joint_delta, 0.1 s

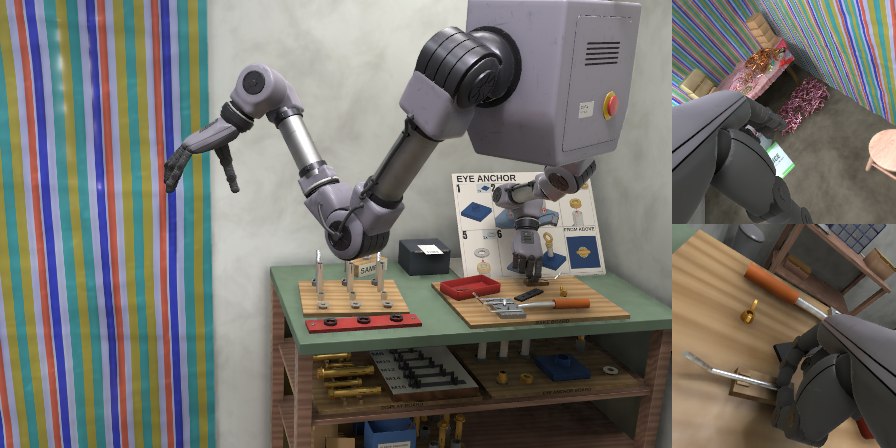R joints 15 37 44 53 -102 -156, 272 -550 23, 0 0 -100, -61 80 0, 0, tips 15 39 108, 21 53 109, 5 44 64, -12 42 57, -27 38 52. L joints 26 2 115 -26 -109 32, 507 353 382, 5 0 -100, -68 -73 -4, 96, tips 15 12 123, 26 -105 124, 5 -106 125, -16 -106 122, -40 -102 103. Torso joints 766. Base. Camera -596 1169 704, 65 -70 -28, -73 -69 3

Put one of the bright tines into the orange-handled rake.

R477512548527485530500t501505498i500494497m500501499r500500500l500500500 B500500500
